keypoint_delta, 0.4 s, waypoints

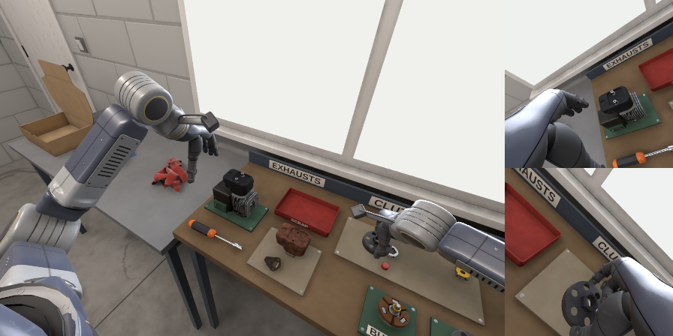R 332 534 374, 0 100 1, 40 -1 92, 43, tips 15 7 125, 15 86 125, 7 45 63, -10 42 56, -22 41 51. L -122 349 470, 0 100 0, -34 0 -94, 96, tips 15 12 123, 21 -106 124, 4 -106 125, -13 -107 122, -28 -104 102. Base. Camera 1475, 0 61 79, 100 0 0

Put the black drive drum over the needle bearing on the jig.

R492491384504499511495500482t501518499i501482499m500500500r500500500l500500500 L500500500501500499501500499 B500500500
